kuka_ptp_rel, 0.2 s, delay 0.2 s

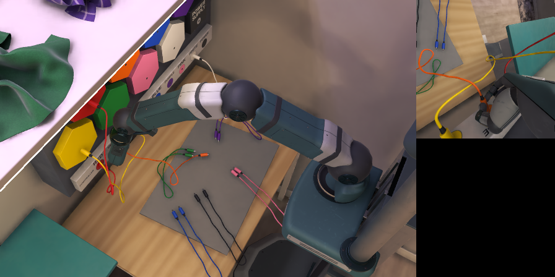R joints -18 54 72 34 -92, 708 178 304, 47 -48 -74, -8 81 -58, 1, tips 20 35 107, 18 57 109, 6 45 63. Torso joints 836. Base. Camera 95 681 1493, 27 -48 -83, -86 -51 1

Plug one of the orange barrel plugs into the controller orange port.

PTP_REL {A1 0.01, A2 0.08, A3 -0.11, A4 0.05, A5 -0.01}
GRIP(4.8)
SET_thumb({thumb_x -0.2, thumb_y -10.1, thumb_z 3.0})
SET_index({index_x -1.7, index_y 9.0, index_z 3.1})
